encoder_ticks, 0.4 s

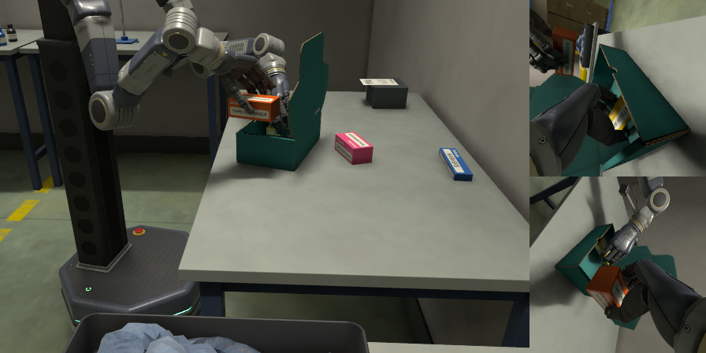R joints 40 30 -17 101 54 -96 -96, 520 -267 963, 61 -8 -79, 13 99 0, 49, tips 15 12 124, 20 76 125, 4 75 125, -13 75 121, -28 90 109. L joints -8 35 -25 70 39 -61 -79, 565 -92 848, 54 -7 -84, 13 99 0, 49, tips 16 -15 124, 21 -79 125, 4 -79 126, -12 -73 122, -28 -90 109. Torso joints 582. Base. Camera 793 -1307 1299, -21 88 -44, 97 24 1
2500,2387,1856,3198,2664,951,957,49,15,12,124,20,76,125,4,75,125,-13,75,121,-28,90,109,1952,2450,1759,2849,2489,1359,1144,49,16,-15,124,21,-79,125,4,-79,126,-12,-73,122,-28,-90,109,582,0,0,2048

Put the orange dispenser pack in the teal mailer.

2500,2387,1856,3198,2664,951,958,34,15,30,122,21,66,123,4,69,124,-12,73,121,-28,90,109,1950,2434,1758,2817,2497,1399,1115,34,16,-28,122,20,-70,124,5,-74,125,-12,-73,122,-28,-90,109,582,0,0,2048
